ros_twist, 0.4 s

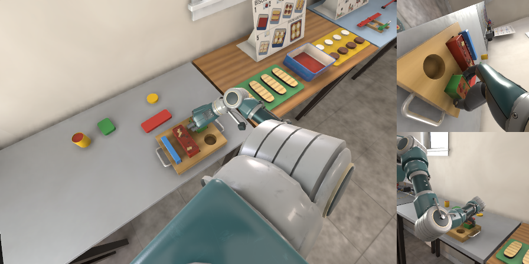R 369 -316 54, 48 -8 -87, 17 99 0, 51, tips 15 13 124, 24 79 125, 6 79 126, -10 43 56, -22 42 51. Base. Camera 96 -50 688, 33 -33 -88, -70 -71 0

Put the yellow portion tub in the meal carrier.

twist: {linear: {x: 0.008, y: 0.009, z: 0.061}, angular: {x: 0.00, y: 0.00, z: 0.00}}
gripper: {position: 0.065}
thumb: {thumb_x: 0.000, thumb_y: -0.016, thumb_z: 0.000}
index: {index_x: 0.000, index_y: 0.020, index_z: 0.000}
middle: {middle_x: 0.000, middle_y: 0.020, middle_z: 0.000}
ring: {ring_x: 0.001, ring_y: -0.007, ring_z: 0.013}
little: {little_x: 0.001, little_y: -0.008, little_z: 0.011}
cmd_vel: {linear: {x: 0.000, y: 0.000}, angular: {z: 0.000}}
